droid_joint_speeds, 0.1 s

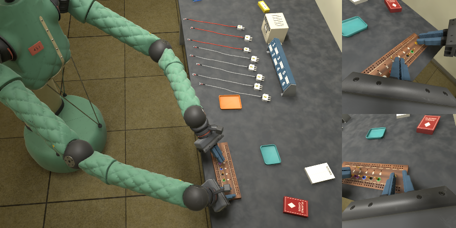R joints 67 11 -24 40 -115 69 -51, 1170 -171 831, 45 62 -64, 81 -59 0, 20. L joints 67 12 -58 71 -147 63 33, 1080 -65 853, 72 -23 -65, -30 -95 0, 2. Torso joints 524. Camera 1191 -701 2075, -27 49 -83, 88 48 1

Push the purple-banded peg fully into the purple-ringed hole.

[0.00, 0.00, 0.00, 0.00, 0.00, 0.00, 0.00, 0.82, -0.03, 0.00, -0.01, -0.01, -0.02, -0.03, 0.01, 1.00, -0.001]
